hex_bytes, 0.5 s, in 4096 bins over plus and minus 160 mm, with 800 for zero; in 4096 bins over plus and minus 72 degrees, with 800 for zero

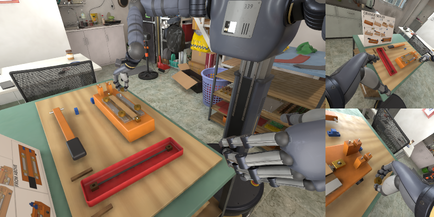R -216 388 806, 0 100 0, -86 0 51, 19, tips 15 29 124, 24 63 126, 6 64 125, -10 41 57, -21 40 52. L 148 186 213, -19 57 80, 92 -18 34, 96, tips 15 12 123, 21 -106 124, 4 -106 125, -13 -107 122, -28 -104 102. Base. Camera 441, -2 54 84, 100 3 0

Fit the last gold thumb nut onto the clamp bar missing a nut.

7FC7FF7EE800800800F3B8038177FE8008008008008008008008008007FA80E7F2800800800800800800000800800800800800800800800800800800800800800800800800800
